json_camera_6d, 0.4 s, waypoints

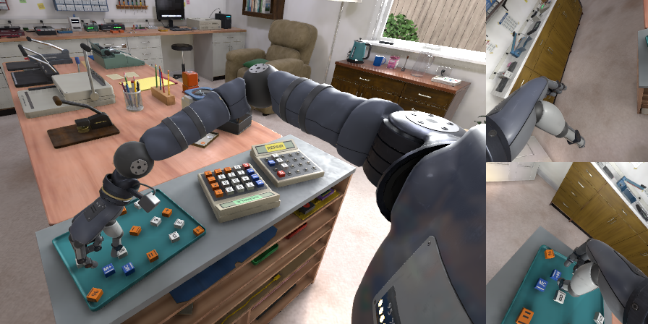R -290 199 539, -6 83 55, -75 32 -57, 14, tips 15 26 124, 15 67 125, 6 43 74, -10 40 66, -21 39 60. L -271 202 102, -6 83 55, 98 15 -13, 96, tips 15 12 123, 21 -106 124, 4 -106 125, -13 -107 122, -28 -104 102. Base. Camera 534, 6 -83 -55
{"right": {"position": [-0.290, 0.199, 0.539], "rotation": [0.654, 0.446, -0.611, -0.754, 0.324, -0.571], "gripper": 0.014, "thumb": [0.015, 0.026, 0.124], "index": [0.015, 0.067, 0.125], "middle": [0.006, 0.043, 0.074], "ring": [-0.010, 0.040, 0.066], "little": [-0.021, 0.039, 0.060]}, "left": {"position": [-0.271, 0.202, 0.102], "rotation": [0.189, -0.529, 0.827, 0.980, 0.151, -0.127], "gripper": 0.096, "thumb": [0.015, 0.012, 0.123], "index": [0.021, -0.106, 0.124], "middle": [0.004, -0.106, 0.125], "ring": [-0.013, -0.107, 0.122], "little": [-0.028, -0.104, 0.102]}, "base": [0.000, 0.000, 0.000]}

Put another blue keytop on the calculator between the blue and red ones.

{"right": {"position": [-0.292, 0.223, 0.556], "rotation": [0.654, 0.446, -0.611, -0.754, 0.325, -0.571], "gripper": 0.014, "thumb": [0.015, 0.026, 0.124], "index": [0.015, 0.067, 0.125], "middle": [0.006, 0.043, 0.075], "ring": [-0.010, 0.040, 0.066], "little": [-0.021, 0.040, 0.059]}, "left": {"position": [-0.271, 0.202, 0.102], "rotation": [0.189, -0.529, 0.827, 0.980, 0.151, -0.127], "gripper": 0.096, "thumb": [0.015, 0.012, 0.123], "index": [0.021, -0.106, 0.124], "middle": [0.004, -0.106, 0.125], "ring": [-0.013, -0.107, 0.122], "little": [-0.028, -0.104, 0.102]}, "base": [0.000, 0.000, 0.000]}
